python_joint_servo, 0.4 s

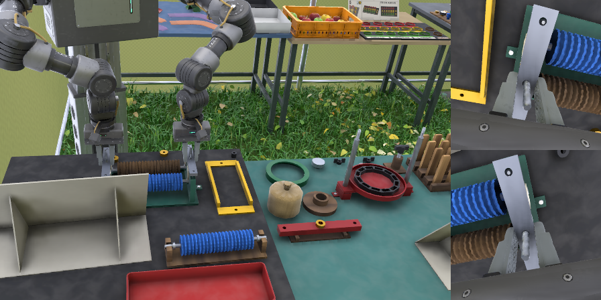R joints 85 15 -116 102 -64 -10 13, 457 -124 125, 0 0 -100, -31 -95 0, 23. L joints 86 12 -117 83 -62 -1 -36, 537 125 125, 0 0 -100, -31 -95 0, 23. Torso joints 872. Base. Camera 1657 -413 957, -72 43 -54, 47 88 7
right.servo_j([1.489, 0.267, -2.018, 1.777, -1.124, -0.168, 0.235])
right.gripper.move(0.023)
left.servo_j([1.506, 0.207, -2.038, 1.449, -1.085, -0.011, -0.629])
left.gripper.move(0.023)
torso.move(0.872)
base.move(0.000, 0.000, 0.000)

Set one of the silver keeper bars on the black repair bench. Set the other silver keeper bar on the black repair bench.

right.servo_j([1.563, 0.283, -1.975, 1.854, -1.179, -0.117, 0.295])
right.gripper.move(0.000)
left.servo_j([1.580, 0.228, -2.008, 1.526, -1.135, 0.023, -0.582])
left.gripper.move(0.000)
torso.move(0.871)
